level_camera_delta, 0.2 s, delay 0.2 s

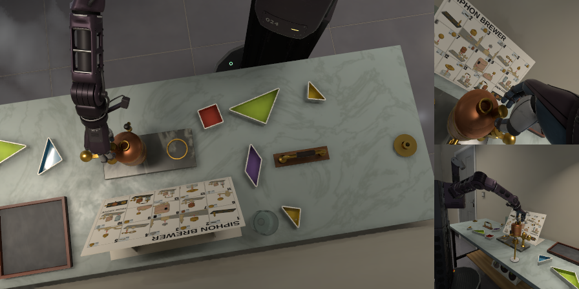R -288 1039 179, 0 100 0, -3 0 -100, 28, tips 13 19 104, 21 60 106, 5 59 105, -8 33 52, -18 32 47. Base. Camera 1266, 0 98 18, 100 0 0

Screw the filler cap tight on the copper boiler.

R500501501500446500500t500500500i500500500m500501500r500500501l500500502 B500500500
